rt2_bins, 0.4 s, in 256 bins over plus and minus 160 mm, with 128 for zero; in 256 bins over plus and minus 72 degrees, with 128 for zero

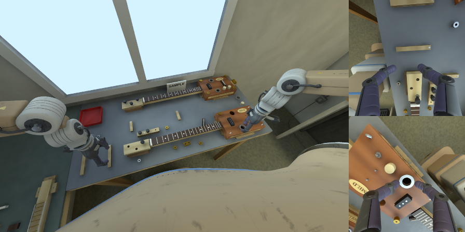R 276 -467 76, 0 0 -100, -72 70 0, 33, tips 0 -24 146, 0 25 146. L 295 250 102, 0 0 -100, 100 0 0, 47, tips 0 32 146, 0 -32 146. Base. Head -14 57. Camera 83 -19 647, 52 -13 -84, -25 -97 0

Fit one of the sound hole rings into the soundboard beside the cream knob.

0 128 128 130 128 128 128 216 128 131 128 128 125 128 128 128 128 128 128 128 159 128 128 128 128 128 128 128 128 128 128 128
